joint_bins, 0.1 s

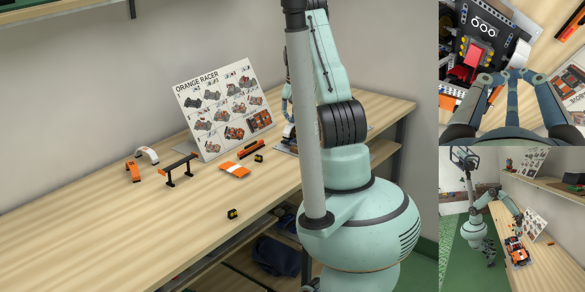R joints 42 36 94 8 43 -47, 378 -361 98, 0 -1 -100, 100 0 0, 0, tips 0 -3 145, 5 4 145, -5 5 145. Torso joints 261. Base. Camera -700 1140 928, 63 -63 -45, -73 -68 -5

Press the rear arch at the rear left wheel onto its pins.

129 120 129 127 135 128 94 128 125 131 130 130 133 126 129 133 128 128 128 128
